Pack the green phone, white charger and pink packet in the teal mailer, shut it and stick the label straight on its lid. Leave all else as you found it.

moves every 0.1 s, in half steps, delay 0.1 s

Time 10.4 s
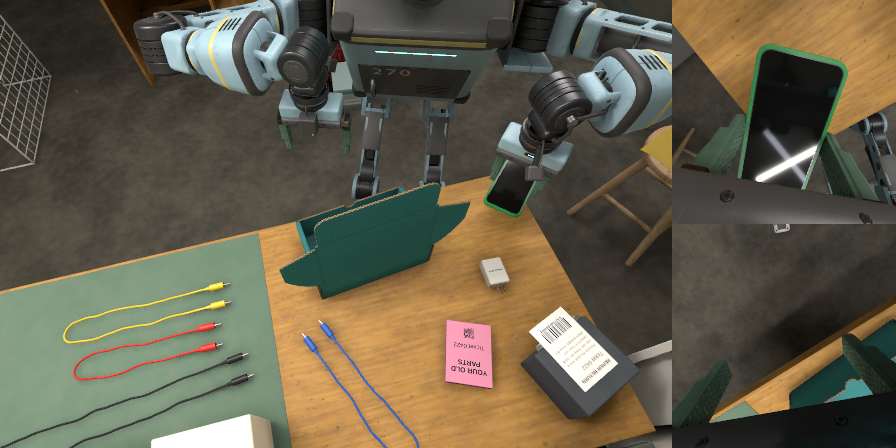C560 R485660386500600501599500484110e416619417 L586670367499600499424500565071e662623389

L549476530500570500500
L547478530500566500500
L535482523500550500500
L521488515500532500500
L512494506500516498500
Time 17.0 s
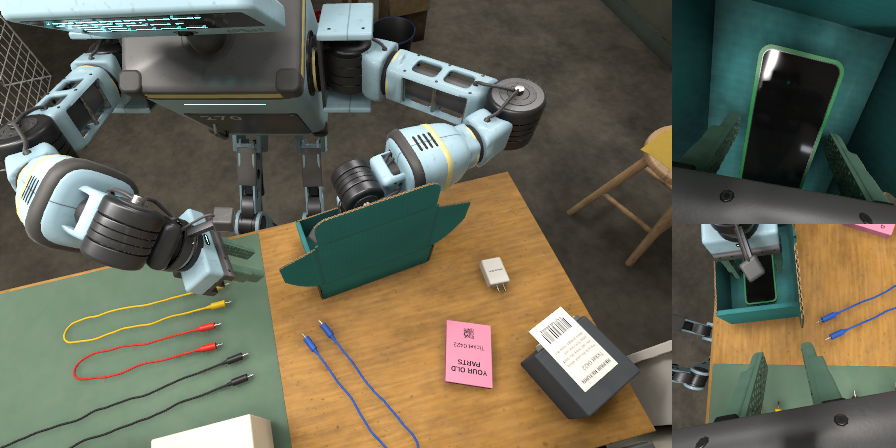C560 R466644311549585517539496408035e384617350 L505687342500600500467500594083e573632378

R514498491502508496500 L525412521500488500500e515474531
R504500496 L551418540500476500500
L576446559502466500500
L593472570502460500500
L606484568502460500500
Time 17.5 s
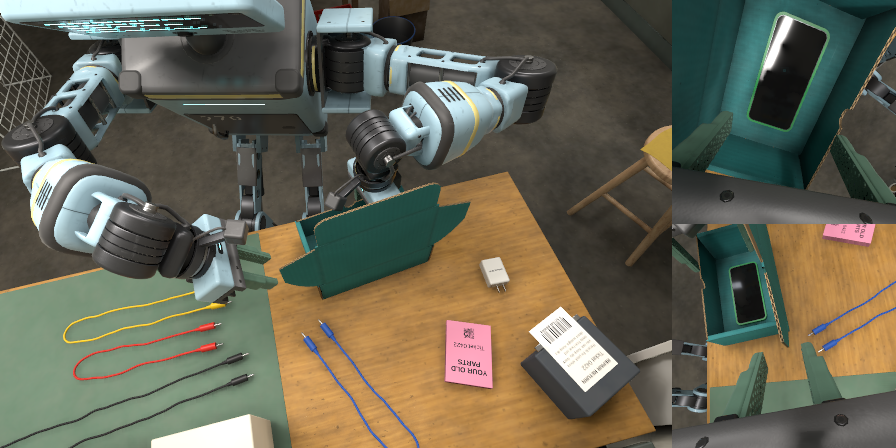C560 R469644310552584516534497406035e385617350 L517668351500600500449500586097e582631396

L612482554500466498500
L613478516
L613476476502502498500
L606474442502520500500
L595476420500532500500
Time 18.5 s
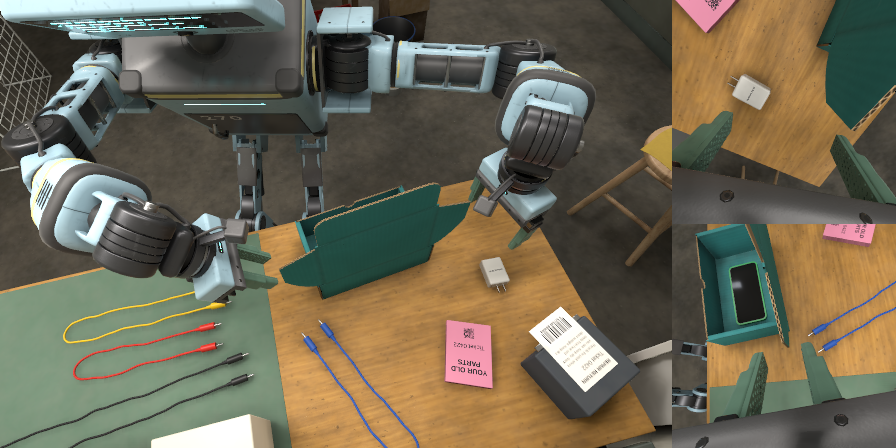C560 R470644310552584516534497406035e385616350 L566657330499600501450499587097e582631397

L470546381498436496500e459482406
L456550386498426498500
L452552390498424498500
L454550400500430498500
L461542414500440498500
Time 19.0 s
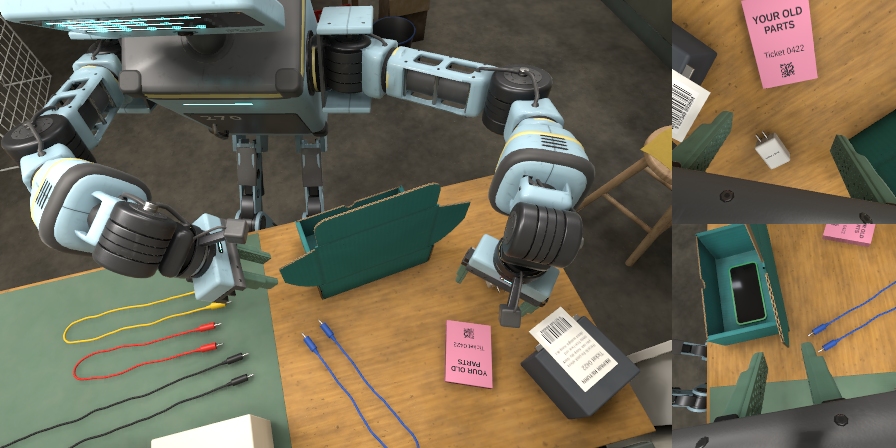C560 R469644310552584516534497406035e385617350 L558668304499600500413499549097e573629378

L472530439498458498500
L481520461498474498500
L491510482498488498500
L496504494498496500500
hold
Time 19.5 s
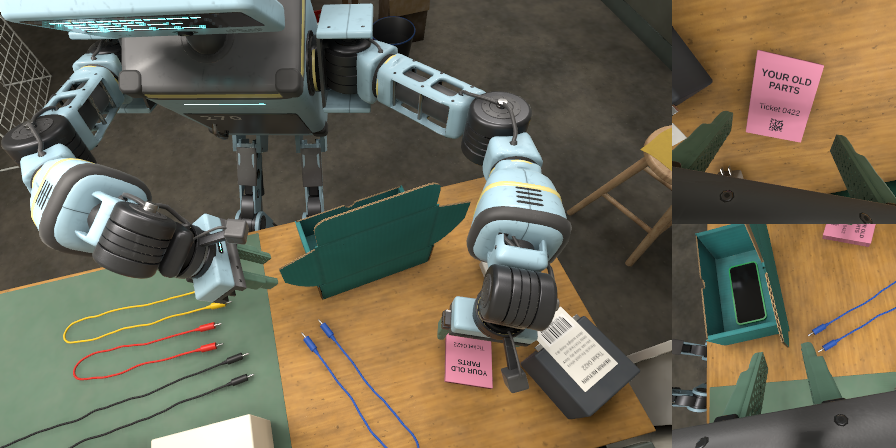C560 R469644310552584516534497406035e385617350 L552674289500600500401500516097e563630365

hold
L502512500
L504524502
L506544502
L508558504500498500500e510516508
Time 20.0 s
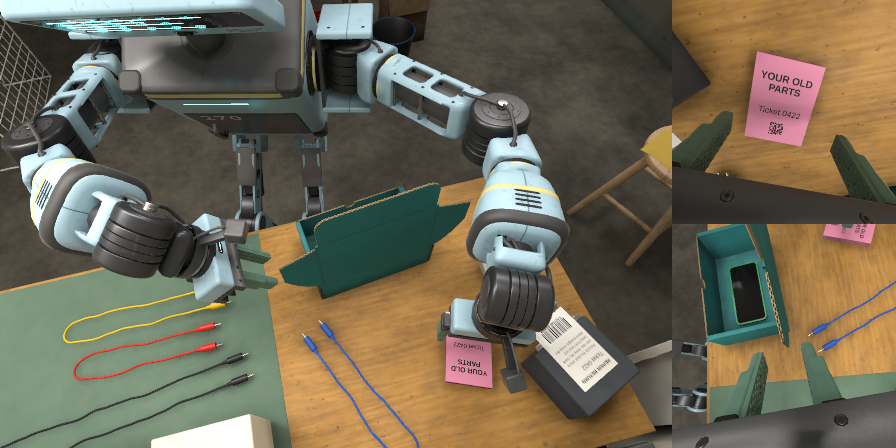C560 R469644310552584516534497406035e385617350 L552678290500600500401500516097e564632366

L508560504
L504550502
L500538500
L500528500
L500514500
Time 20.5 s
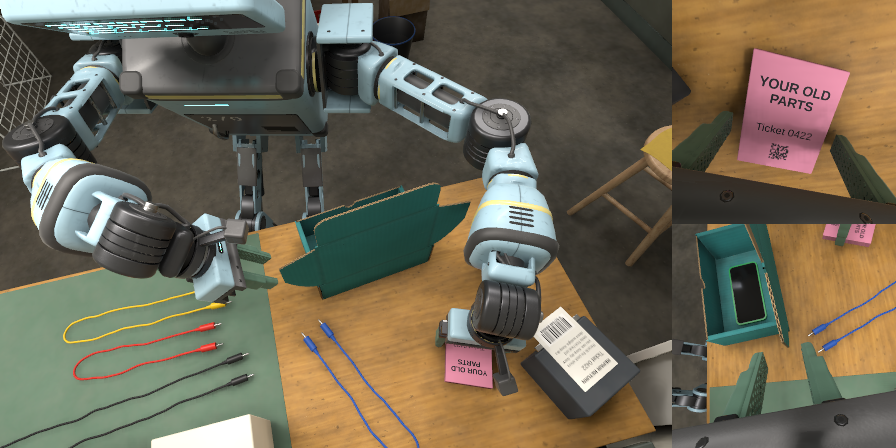C560 R469644310552584516534497406035e385617350 L553691290500600500401500515097e565636367

L500504500500500498480
hold
L502502500
hold
L502502500500500500497
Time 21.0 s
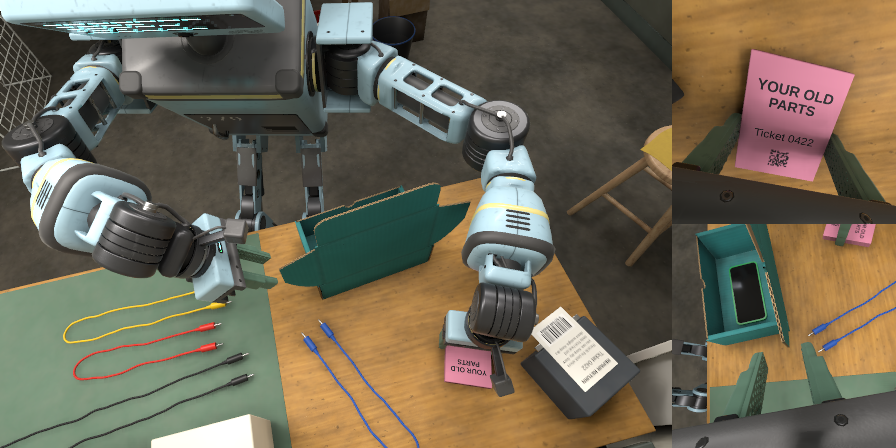C560 R469644310552584516534497406035e385617350 L553692290500600500401500516079e565637367

hold
L502500500
L500490500
L502474502
L504452512500502500500
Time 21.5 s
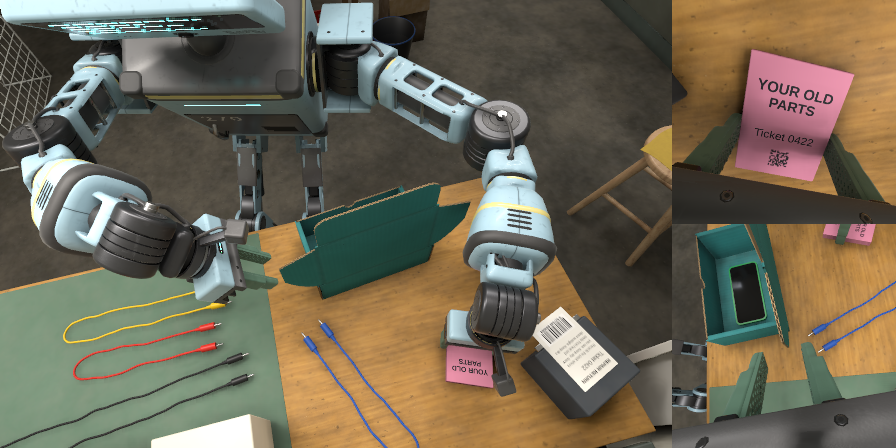C560 R470644310552584516534497406035e385617350 L554690290500600500401500516079e565636367

L511442526500506500500
L526452555500512500500
L537468581500518500500e557492576
L546476604500520502500e560500596
L548476612502522502500e554504604
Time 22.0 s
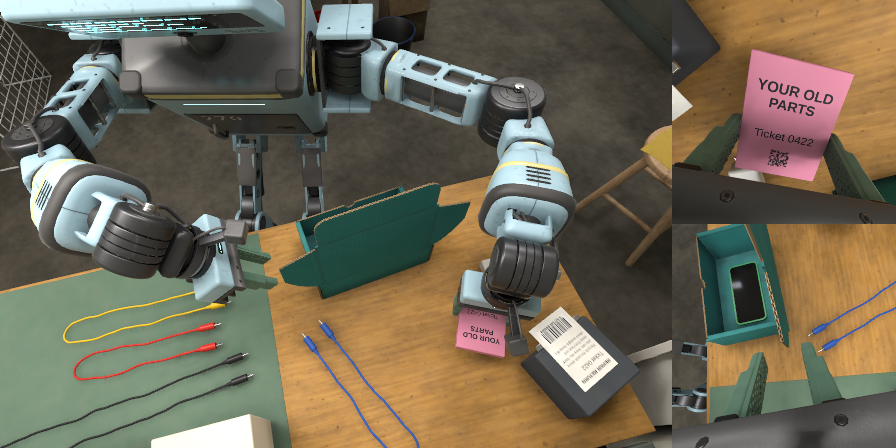C560 R470644310552584516534497406035e385617350 L561679307500600499404501527079e576633383

L550478616502524500500
L548476616500526500500
L542476618502528500500
L530476619502532502500
L496478614502540502500
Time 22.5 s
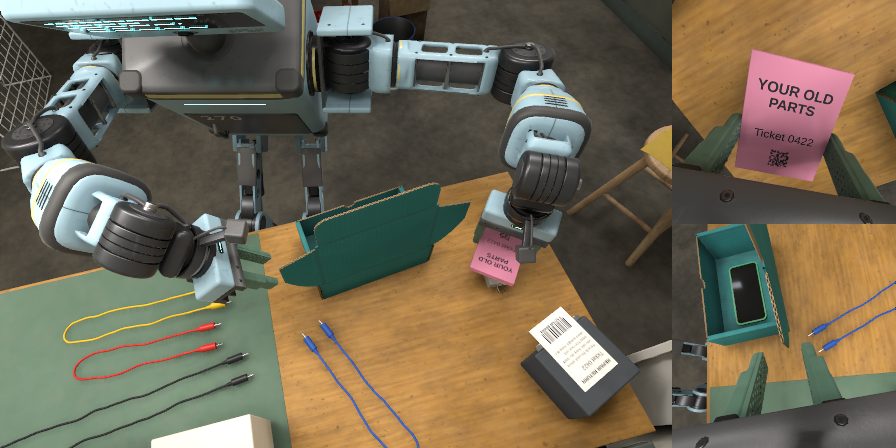C560 R469644310552584516534497406035e385617350 L572673338500600499414501550079e586638412

L460482609502550500500
L424486593502556500500e502520558
L403490576502556502500e499516532
L388492556502554502500e500504504
R500498500 L380492540500550502500e501488476
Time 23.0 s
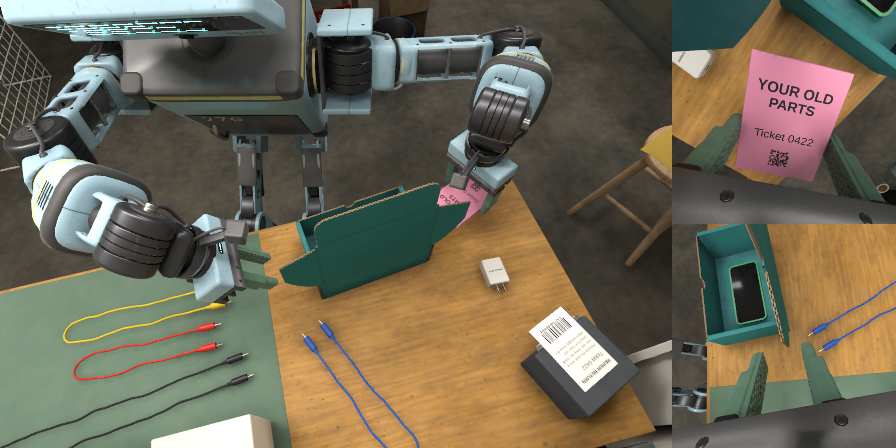C560 R469644310552584516534497406035e385618350 L556669360501600499443501582079e587642425

L378494507502540500500
L379494475502528500500
L386496444502514502500
L393498428e465452367
L409498431500502502500e460458384
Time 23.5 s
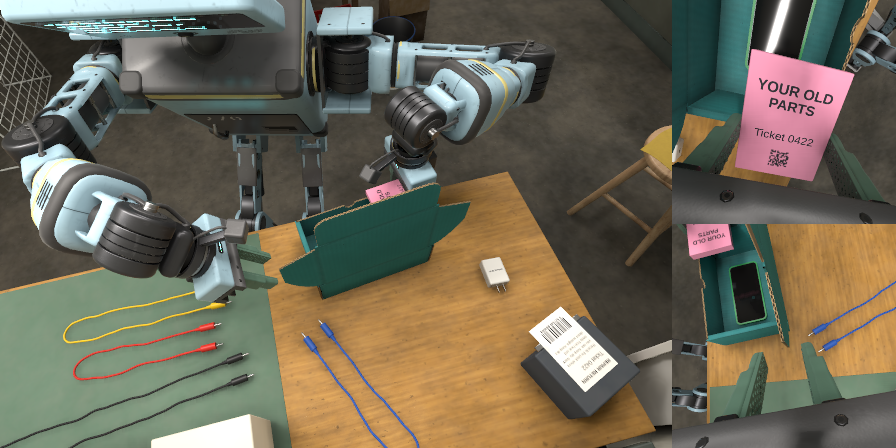C560 R469644310552584516534497406035e385617350 L525668356501600500466500594079e585635405

L424496439e456468402
L446500456e467484433
L465500471e478490459
L484500487e491496484
Le496496496
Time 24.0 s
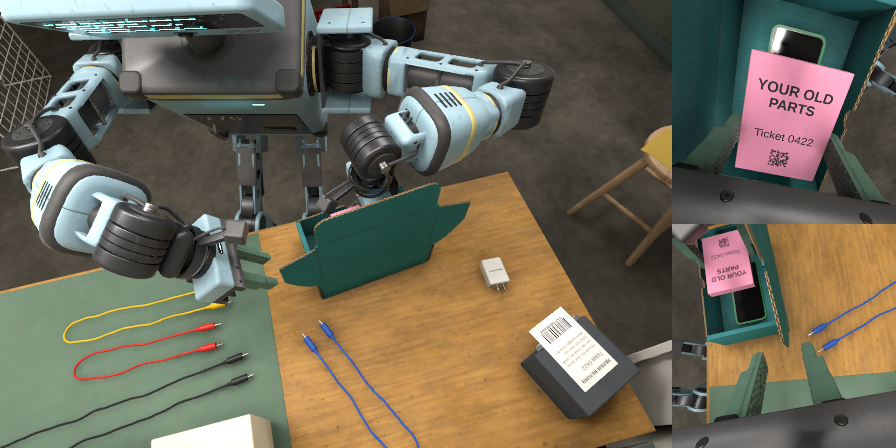C560 R469644310552584516534497406035e385617350 L510668344500600500467500594079e576628383

L500500500
hold
L500502498
L500512496
L502526494
L502550496
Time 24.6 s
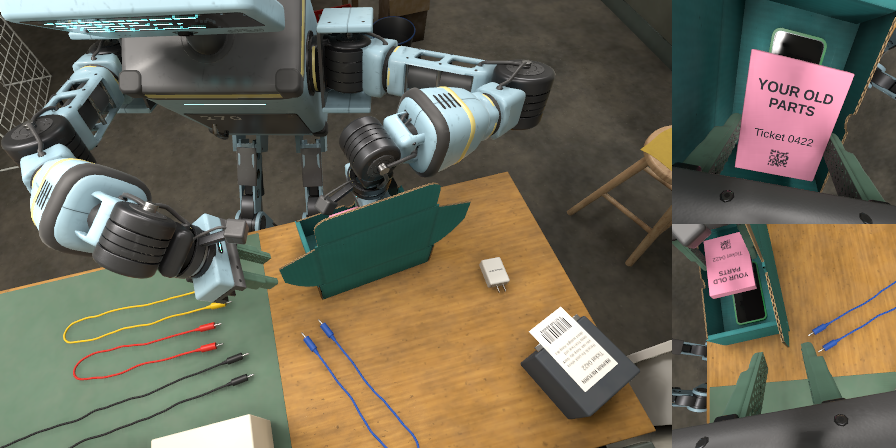C560 R469644310552584516534497406035e385617350 L510669343500600500467500594079e575628382

L500570498
L500570500
L500558500
L500542500
L500530500
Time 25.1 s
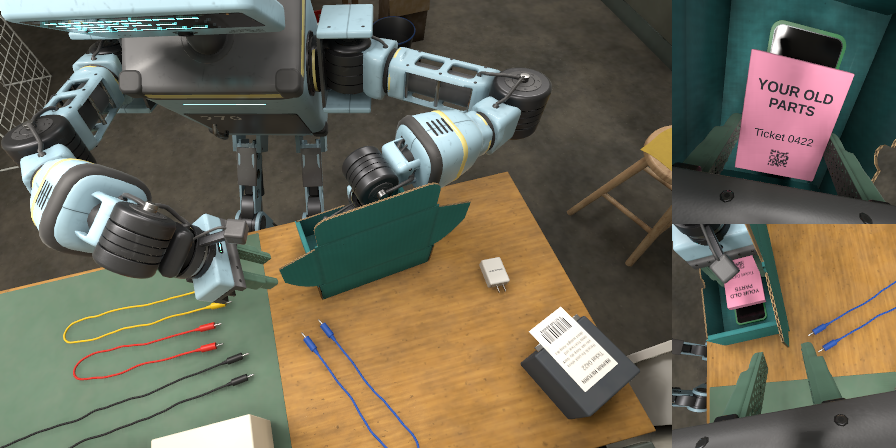C560 R469644310552584516534497406035e385617350 L510685342500600500467500594079e576634383

L500516500
L500506500500500500513
hold
hold
hold
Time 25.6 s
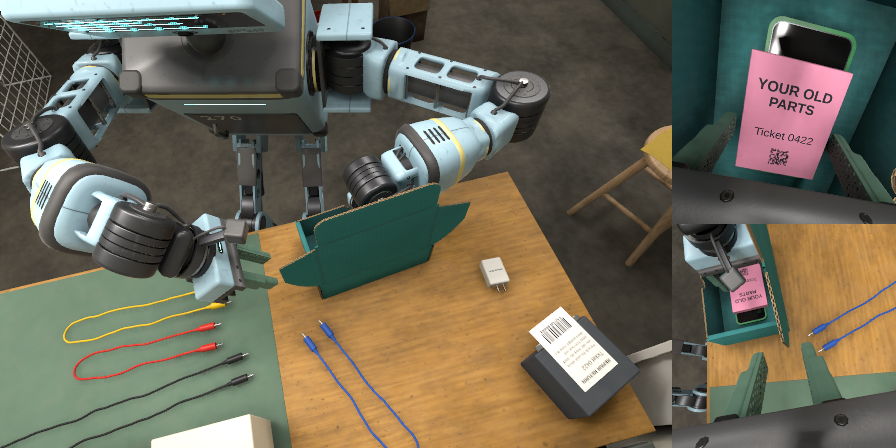C560 R469644310552584516534497406035e385617350 L510689342500600500467500594092e576635383

L500498500
L500488500
L500472500
Re500500500 L502448500500498500500e500478502
L504428504500494500473e502472506
L521420519500478500500e511474526
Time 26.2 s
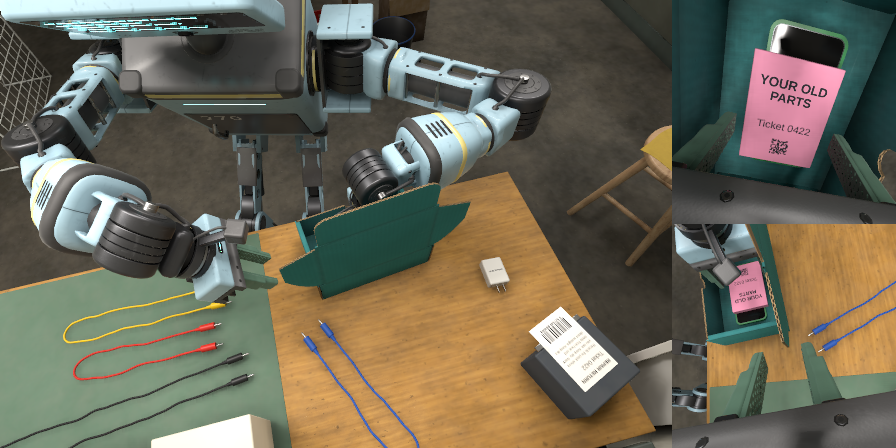C560 R469644310552584516534497406035e385617350 L510680343500600500466500594092e576631383

L545424538500458500500
L566444557500440500500
L580466563502428500500
L592482555502424500500
L602486542502428500500
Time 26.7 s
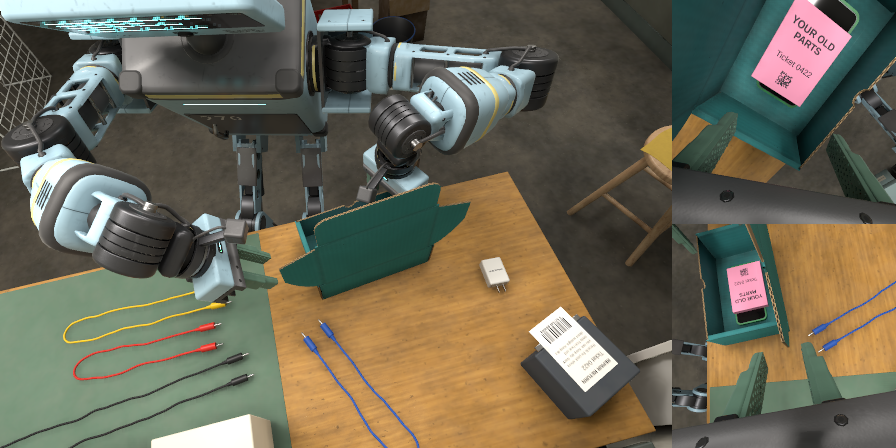C560 R469644310552584516534497406035e385617350 L526665355500600500426500567075e584634404

L611494516502440498500
L617502488500454498500
L617508466500466498500
L616510456500474498500
L612512450500476498500
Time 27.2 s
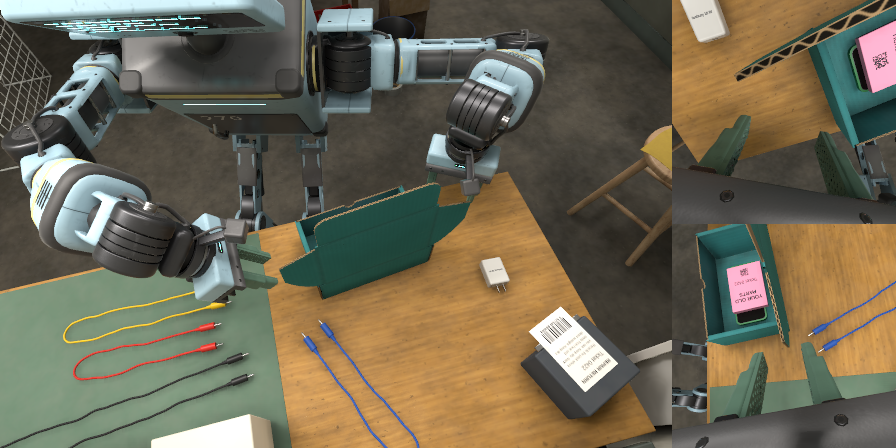C560 R469644310552584516534497406035e385617350 L552664355499600500404499529065e587639418

L604514444500476498500
L575522427500470498500
L541530409500464498500
L507534408500462498500
L485532419500468498500e486486433
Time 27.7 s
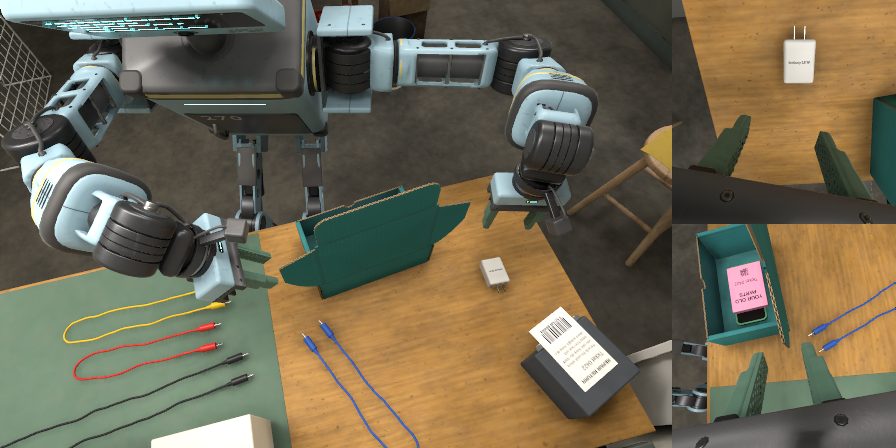C560 R469644310552584516534497406035e385617350 L575669338499600500400499502065e586637411

Re500496502 L480524441498478498500e488486452
L485514463498486498500
L495506484
hold
hold
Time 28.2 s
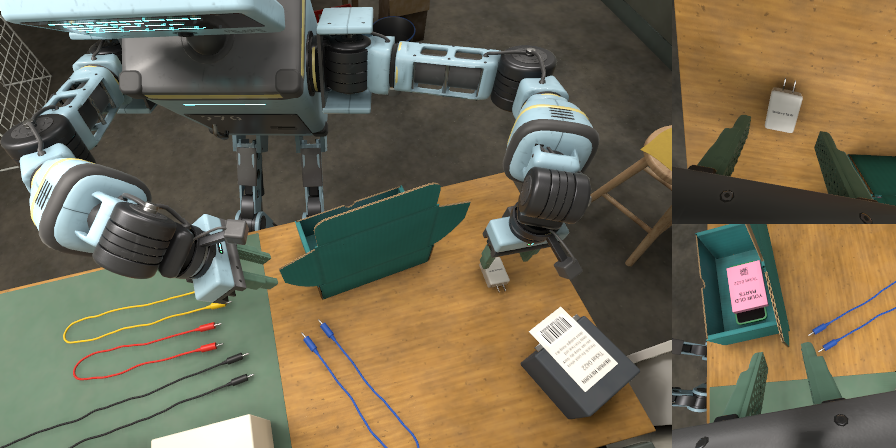C560 R469644310552584516534497406035e385616351 L572674325500600500401500483065e583635400

hold
L500512500
L500524500
L500544502
L500558502
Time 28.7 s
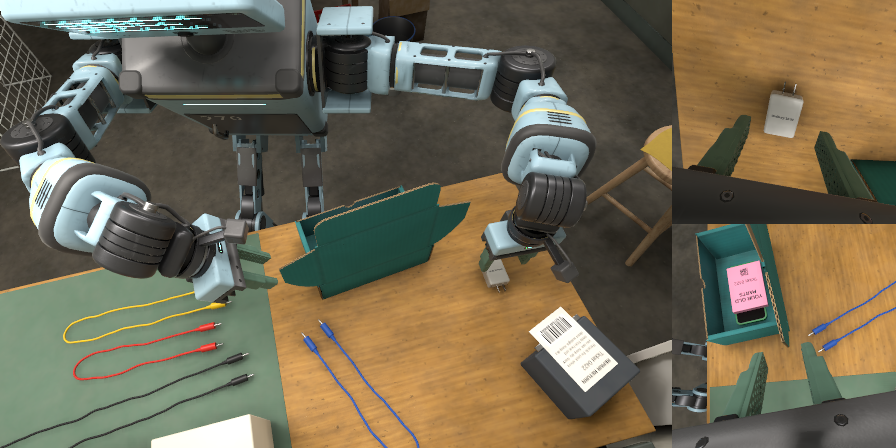C560 R469644310552584516534497406035e385616351 L572678325500600500401500483065e583635400

L500560502
L500550502
L500538502
L500528500
L500516500
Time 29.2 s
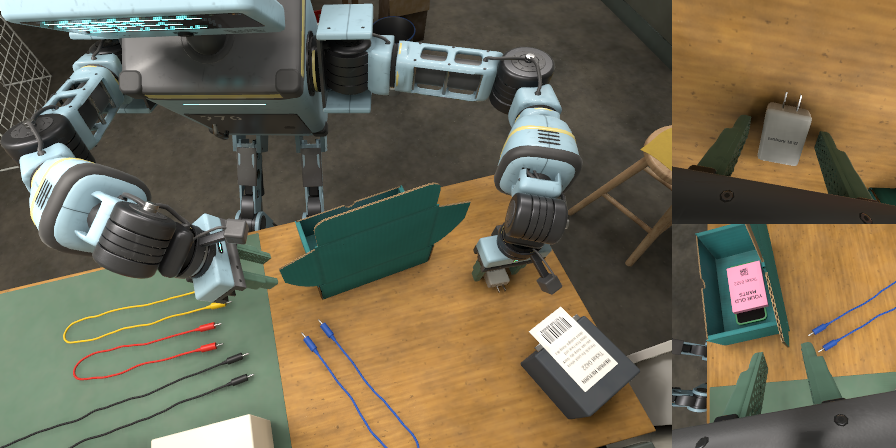C560 R469644310552584516534497406035e385616351 L571692325500600500401500483065e584638402

L502506500500498500472
hold
L500500500
hold
L500498500500502498496
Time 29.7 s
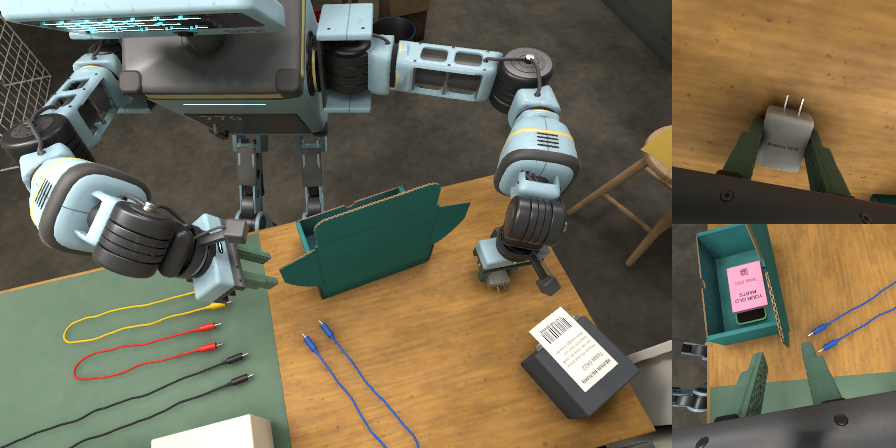C560 R469644310552584516534497406035e385616351 L572692325500600500402500482039e584638402

L500488500
L500472500
L502450510500508502500
L503436524500520502500
L508442548500538500500
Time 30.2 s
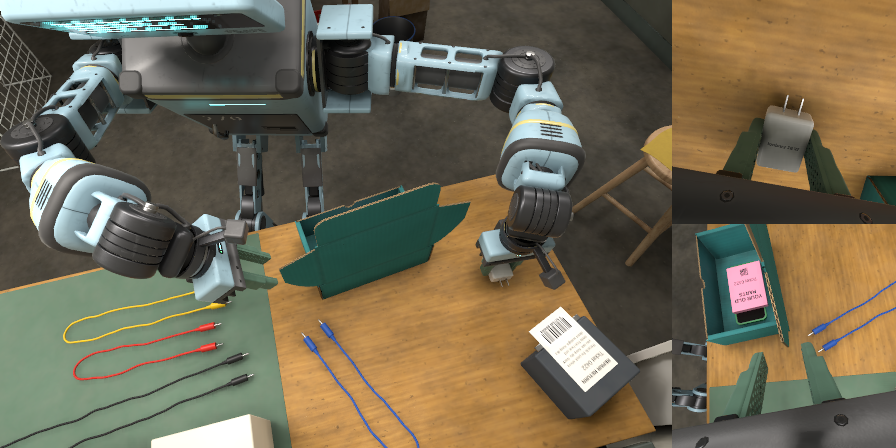C560 R469644310552584516534497406035e385616351 L572683328500600500400500490039e584637404

L507454568500556500500
L495464576500564500500
L477468575502568500500
L449474570502568500500
L423480567502568502500
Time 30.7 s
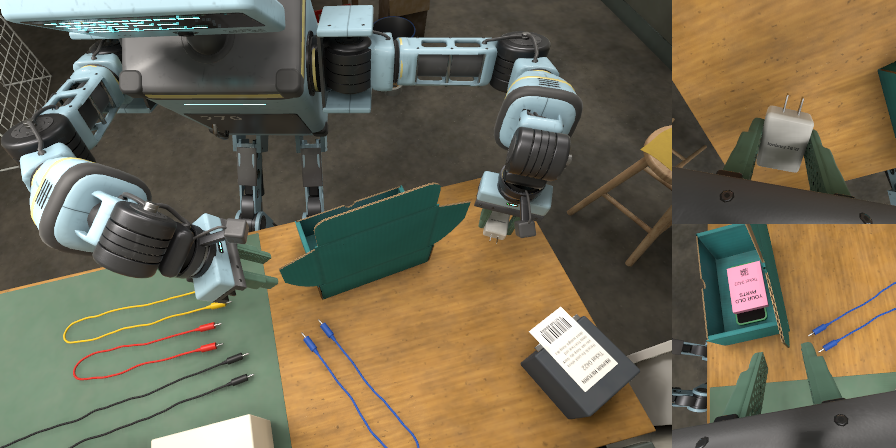C560 R469644310552584516534497406035e385617351 L568673346500600499411501545039e587639419

Re500498500 L410484565502566502500e501512522
L404486562502566502500
L396484550500564502500
L387486536500562500500
L380488503502550500500
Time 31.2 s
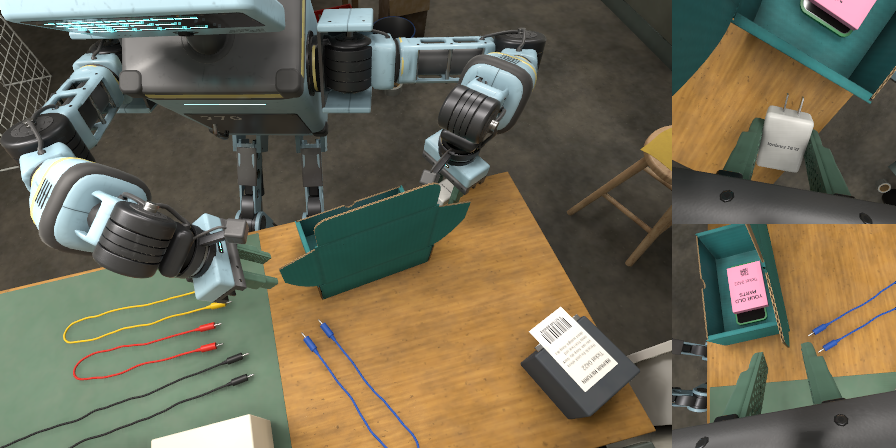C560 R469644310552584516534497406035e385616351 L542669361501600499452501588039e587640419

L381492472502534502500
L390496444502516502500
L401496428e461456374
L413498429e454458390
L426498437
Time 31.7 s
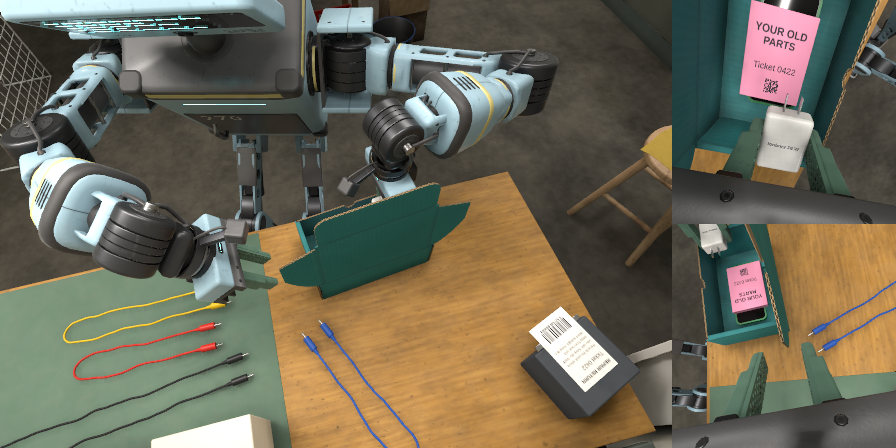C560 R469644310552584516534497406035e385616351 L515667348500600500467500594039e578629388

L448500454
L469500473
L484500487
hold
hold
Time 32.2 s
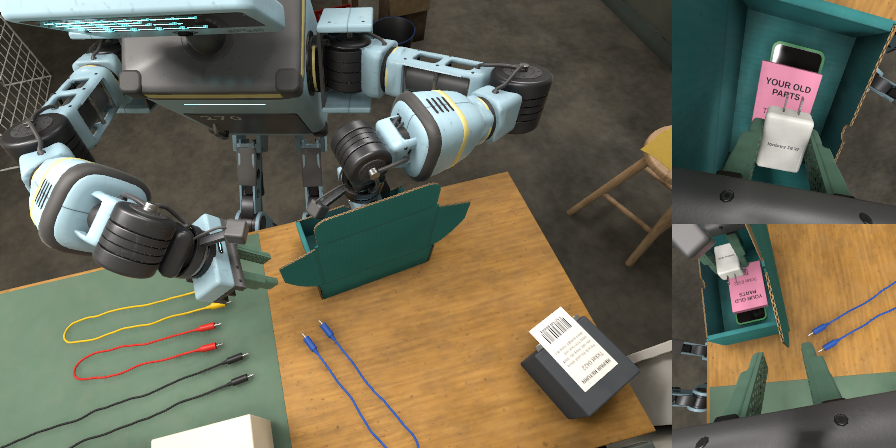C560 R469644310552584516534497406035e385616351 L507667341500600500466500594039e573626379

hold
L500510500500502500500
L500524500
L502544500
L502558500
L500560500
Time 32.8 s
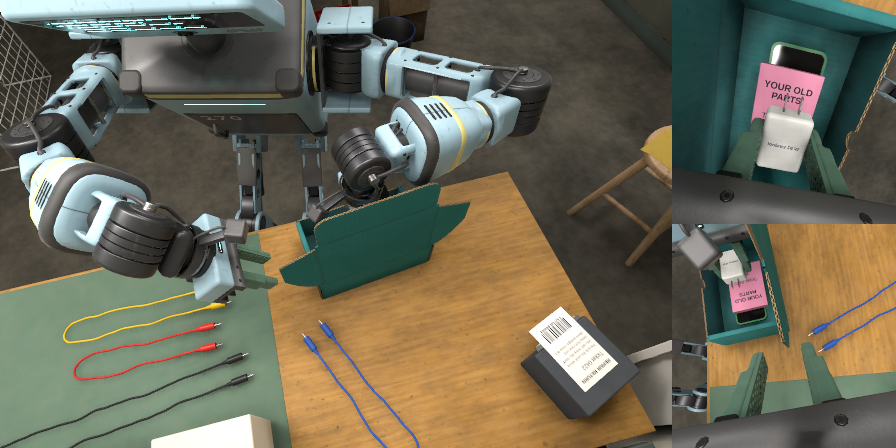C560 R469644310552584516534497406035e385616351 L507674341500600500467500594039e574630379

L500550500
L500538500e504506504
L500526500
L500512500
L500504500500500500513
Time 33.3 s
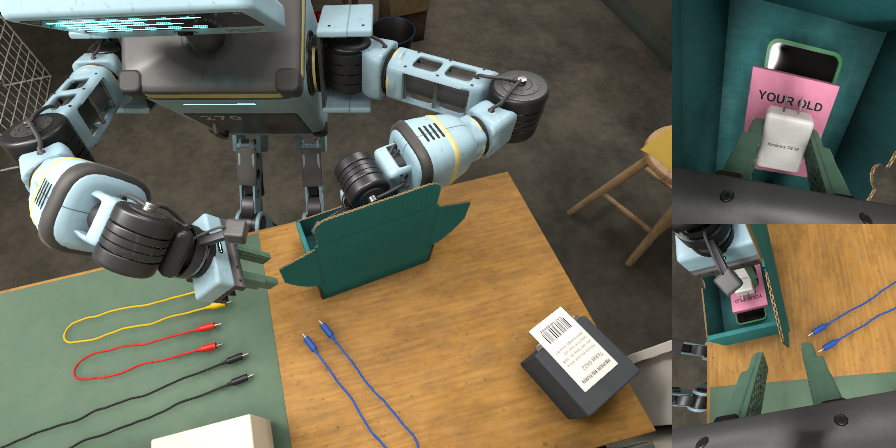C560 R469644310552584516534497406035e385616351 L507685341500600500467500594039e574632379

L500500500
hold
hold
L500498500
L500488500
L500470500
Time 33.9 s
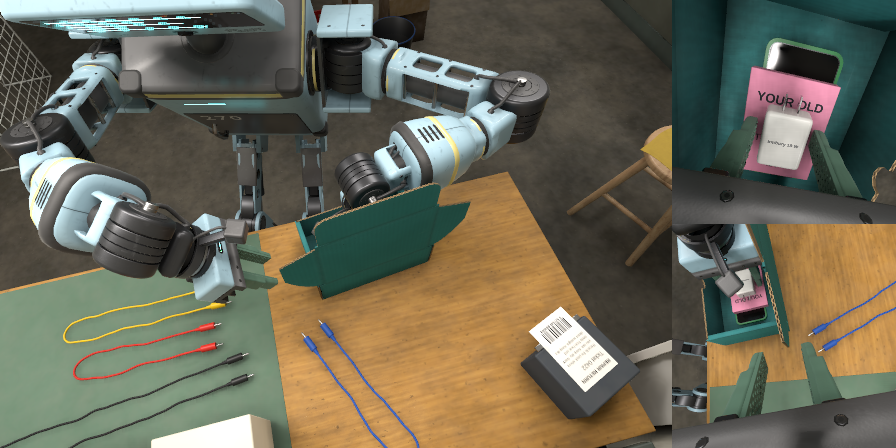C560 R469644310552584516534497406035e385616351 L507685341500600500467500594052e574632379

L502444502
L510422506498500502483
L531420527498500508500
L554428548496500512500
L574440563493500516500
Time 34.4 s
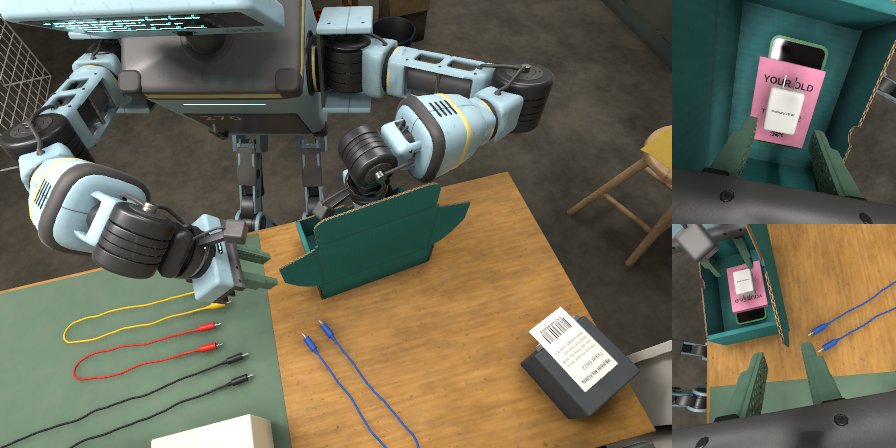C560 R469644309552584516534497406035e385616351 L511668345496600498467500594052e579629389

L586448565493500518500
L594450554491500524500
L601450534489502528500
L606452506487502534500
L605458480487500536500
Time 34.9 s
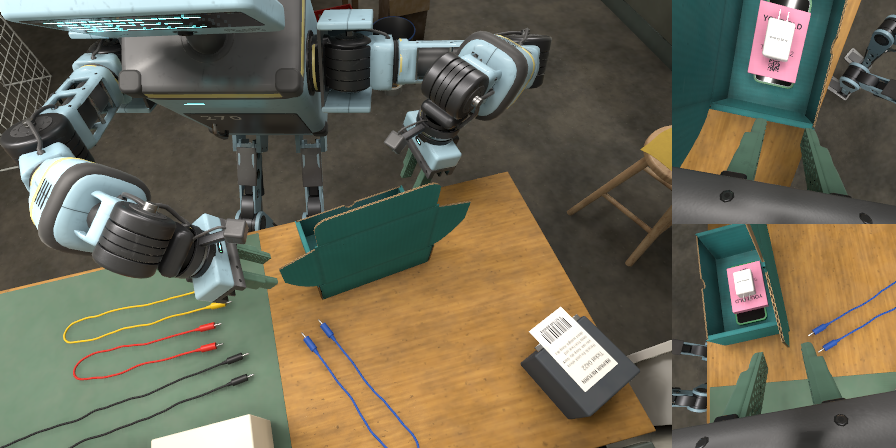C560 R469644310552584516534497406035e385616351 L536653358475596489468502595035e587639422

L597462464487500536500
L584466453487500532500
L548476440491500522500
L515486427496500510500
L494494436
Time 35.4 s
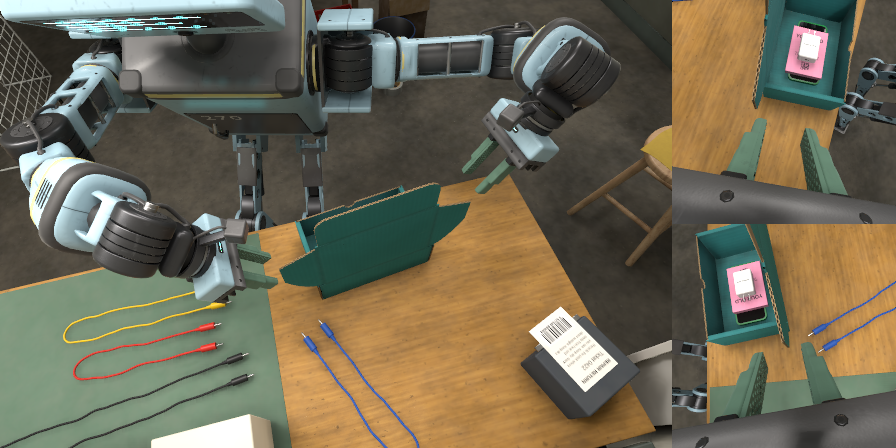C560 R469644310552584516534497406035e385616351 L556645348450585480467503594035e587640424

L492498458500500500500
L495498480
L498500494
hold
hold
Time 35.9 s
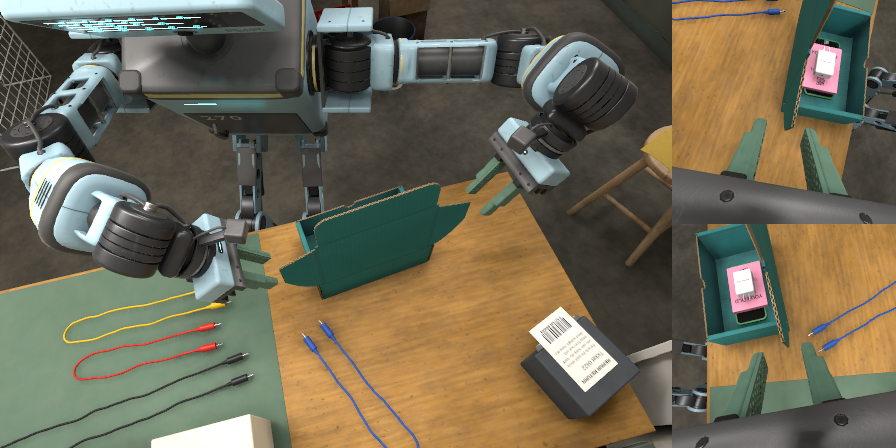C560 R469644310552584516534497406035e385616351 L554644339449584480467503594035e586637416

R498500498 L498500498
R494500498500502500500 L494500494 B499501502
R488500496 L490500490 B498502504
R482500493500502500500 L485500485500502500500 B498503507
R476500491500504500500 L481500481500504500500 B497503509
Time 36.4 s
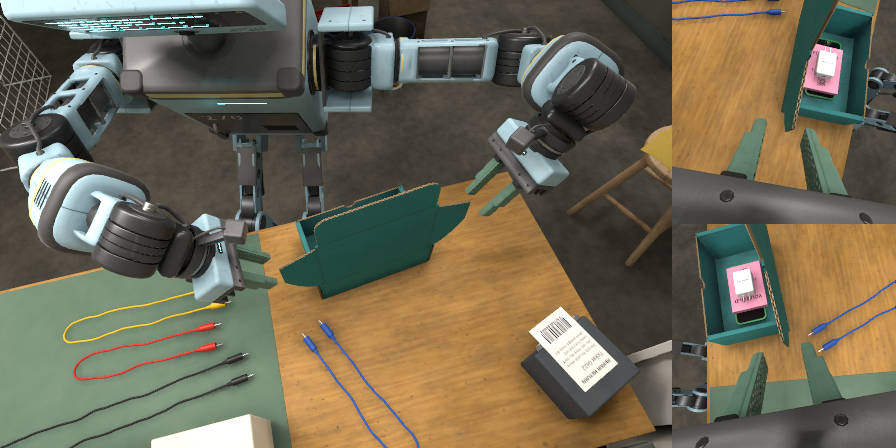C560 R469644310552584516534497406035e385616350 L554644338449584479467503594035e587637416

R470500487500504500500 L475500475500504500500 B496504511
R463500485500504500500 L469500471500504500500 B495505512
R459500484500506500500 L465500467500506500500 B494506514
R457500482500508500500 L463500463500508500500 B494507516
R451500482500508500500 L455500460498508500500 B493508518
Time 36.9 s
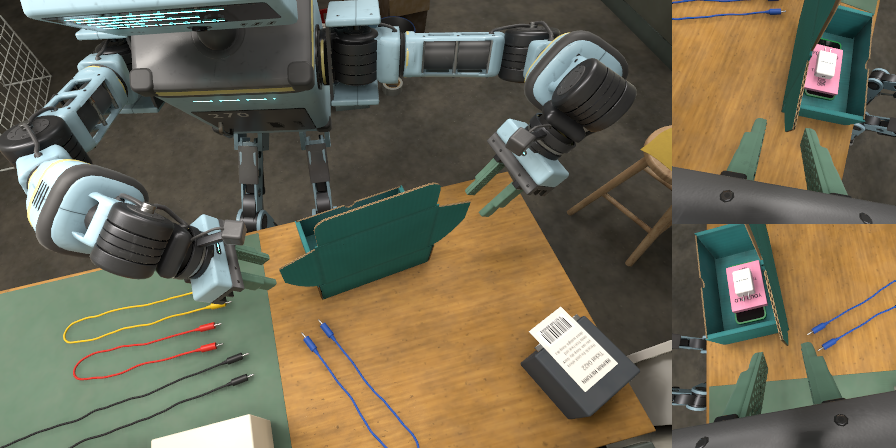C560 R469644309552584516533497406035e384617350 L554644338449584480467503594035e590635417

R445500480500508500500 L454500456498508500500 B493508519
R443500478500508500500 L452500454500508500500e488486452 B492509520
R439500476500508500500 L448500450500508500500e486480449 B492509522
R437502476500508500500 L446500450500508500500e484478447 B491509523
R437500476500508500500 L444500448500508500500 B491510523
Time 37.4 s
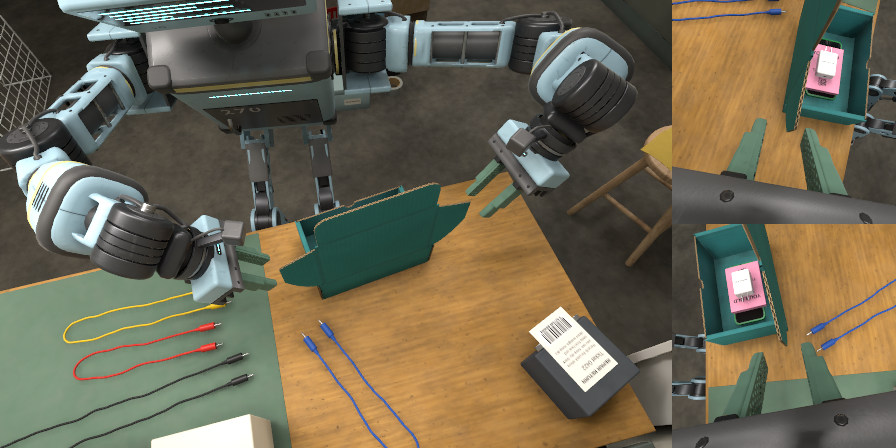C560 R469644309552584516533497406035e384617349 L554644338450584480467503594035e594629419

R433500475500510500500 L442500446500510500500 B491510524
R433500473500510500500 L442500446500510500500 B491510524
R431502473500510502500 L442500446500510500500 B490510525
R433500475500510502500 L442500446498510500500 B490510524
R433498475500510500500 L442500446498508502500 B491510524
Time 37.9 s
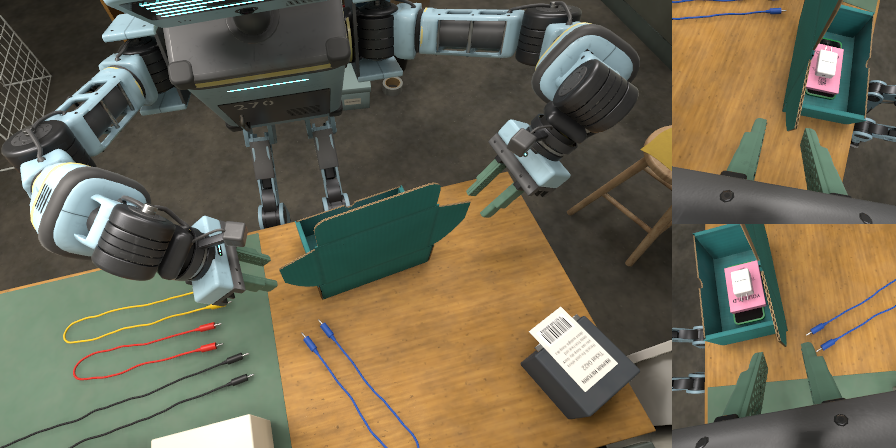C560 R469644309552584516533497406035e385619349 L555644338450584480468503595035e596626420

R435500476500508500500 L444500448500508500500e470484443 B491510523
R437502474500508500500 L446500448500508500500e468484441 B491509523
R441500476500508500500 L448498450500508500500e468486447 B492509522
R441498478500508500500 L450498454500508500500 B492509521
R447500478500508500500 L454500456498508500500 B493508519
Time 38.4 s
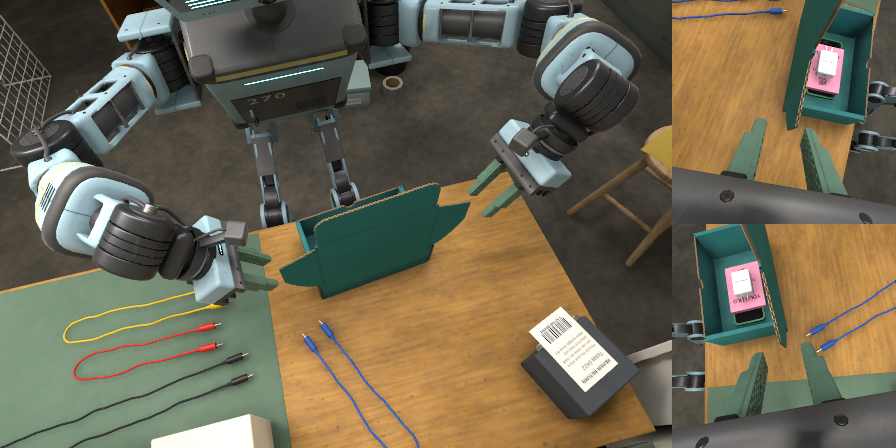C560 R470644309552584516534497406035e387620350 L555644338449584480467503594035e596622421

R451500480500508500500 L458502458498508500500 B493507518
R453500482500508500500 L459500460500506500500 B494507517
R459500484500506500500 L463500467500506500500 B494507515
R464500487500504500500 L469500471500506500500 B495506513
R470500487500504502500e482494507 L475500475500504500500 B496505511
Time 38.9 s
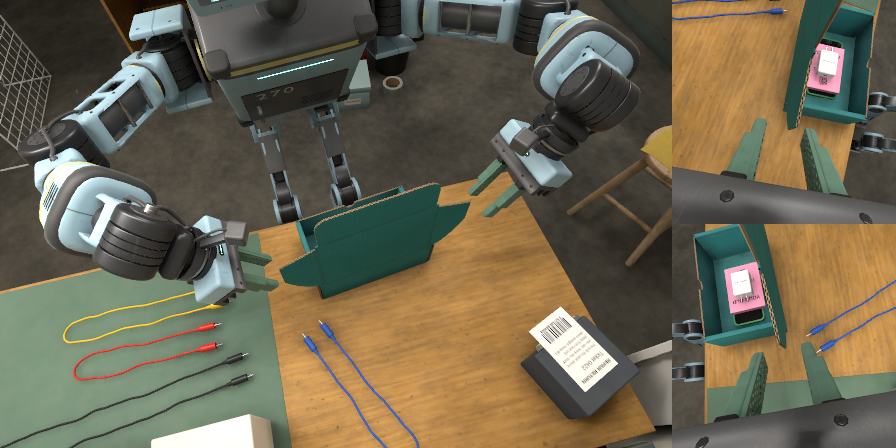C560 R470644309552584516534497406035e388621351 L555644338449584480467503594035e594622422

R474500489500504500500 L479500479500502500500 B496504509
R482500491500502500500 L485500483500502500500 B497503507
R486500495500502500500 L488500490 B498502505
hold
L498502498
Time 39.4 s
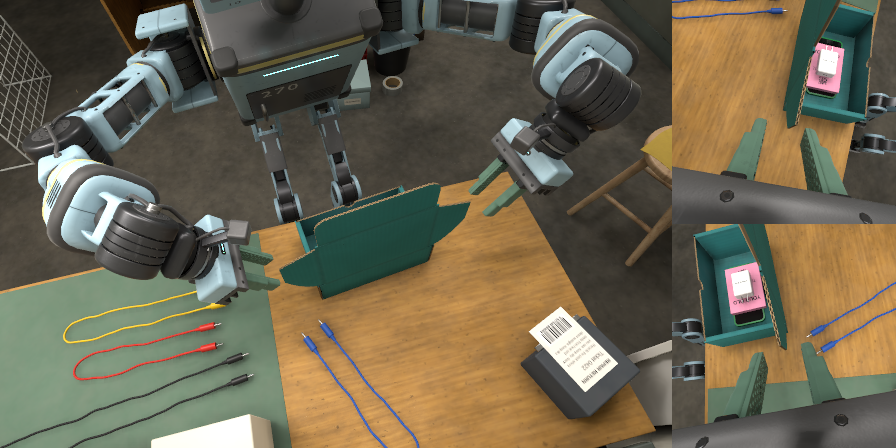C560 R470644309552584516534497406035e390620352 L555644338449584479467503594035e592622422

hold
R500500500
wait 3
R504506502 L494506502
R510514506 L486512505500498500500
R518526511 L476524505500496500500
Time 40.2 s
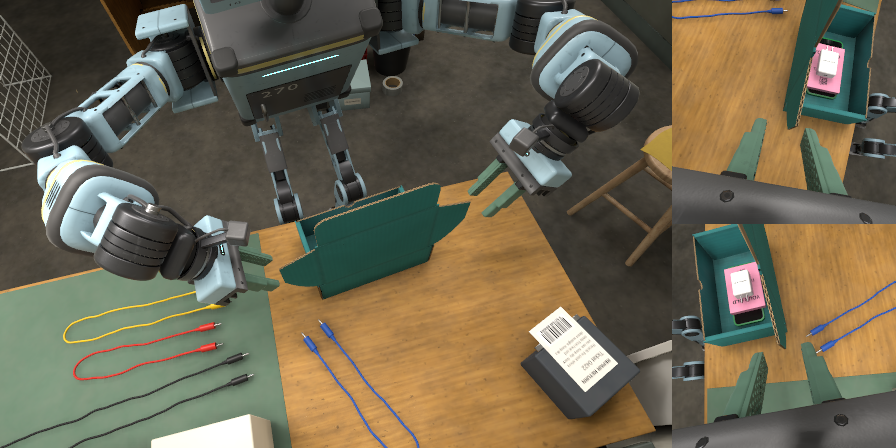C560 R471645309552584516534497406035e389621352 L554645338449584479466503594035e593622423

R524536513500498500487 L470532505500496500487
R528542513 L468540499500496500500
R528540509 L472540493
R520532507 L480534491
R512520504 L486522493
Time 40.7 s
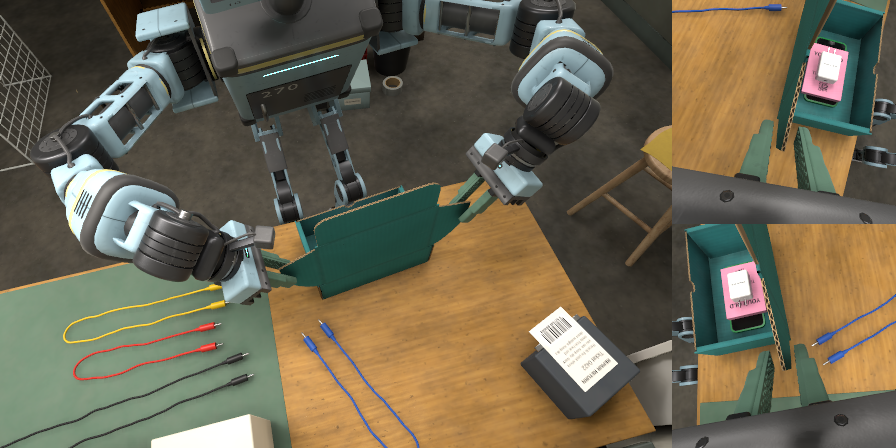C560 R477654312552584516534497406022e391625351 L547654338450584478464503593022e594627423

R506510502
R502504500500500500478 L498502500500500500478
hold
hold
hold
